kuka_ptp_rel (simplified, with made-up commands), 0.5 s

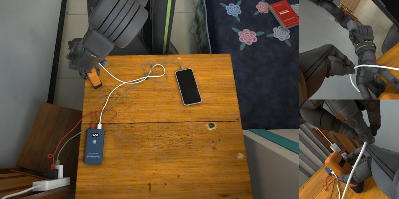R joints 9 -1 -68 92 -52 -27 141, 356 255 730, 12 97 -20, 99 -12 3, 31, tips 13 15 105, 20 59 106, 6 58 106, -8 34 54, -18 33 49. L joints -47 137 5 125 21 30 19, 348 176 783, 19 -26 -95, 38 91 -17, 0, tips 12 -35 106, 18 -41 105, 3 -43 106, -8 -35 48, -18 -35 43. Torso joints 593. Base. Camera 364 714 1551, -17 -29 -94, -85 53 0

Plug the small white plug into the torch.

R: PTP_REL {A1 -0.05, A2 -0.03, A3 0.05, A4 -0.12, A5 -0.13, A6 0.10, A7 0.09}
R: GRIP(15.8)
L: PTP_REL {A1 9.86, A2 -1.51, A3 -2.88, A4 2.36, A5 -6.81, A6 3.52, A7 9.68}
